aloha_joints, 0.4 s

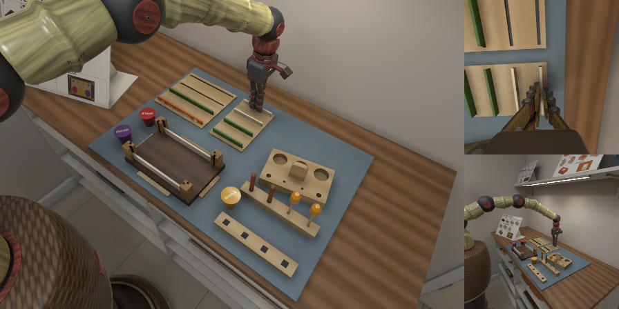R joints -18 60 15 44 0 60 -96, 800 248 38, 0 -1 -100, 91 41 0, 5. Torso joints 312. Base. Camera 358 -326 695, 32 52 -79, 87 -49 3
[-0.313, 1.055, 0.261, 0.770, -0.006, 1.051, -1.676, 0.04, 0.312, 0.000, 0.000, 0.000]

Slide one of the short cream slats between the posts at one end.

[-0.312, 0.971, 0.270, 0.824, 0.004, 1.071, -1.646, 0.00, 0.312, 0.000, 0.000, 0.000]
